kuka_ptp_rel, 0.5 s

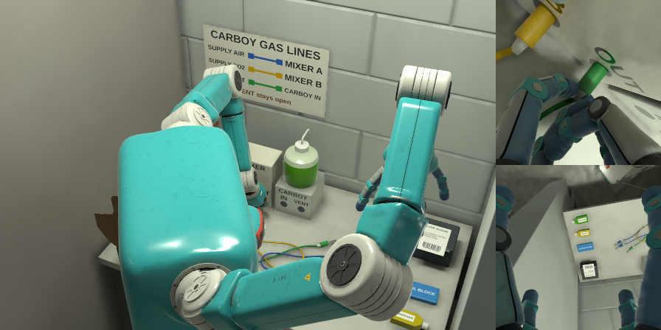R joints 127 63 -75 86 131 -116 -28, 362 -211 708, 0 0 -100, 0 100 0, 126, tips 0 -73 123, 72 0 123, 0 72 123, -72 0 123. L joints 44 75 -117 108 8 -54 -24, 250 540 40, 28 41 -87, 48 72 50, 0, tips 0 -23 80, 8 0 120, 0 6 96, -7 0 120. Torso joints 629. Base. Camera -12 -948 1426, 12 77 -63, 99 -16 -2

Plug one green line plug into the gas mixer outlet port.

R: PTP_REL {A1 0.00, A2 0.17, A3 0.03, A4 0.15, A5 0.04, A6 0.00, A7 0.01}
L: PTP_REL {A1 -0.42, A2 -0.24, A3 0.10, A4 1.08, A5 -0.47, A6 -1.39, A7 0.50}
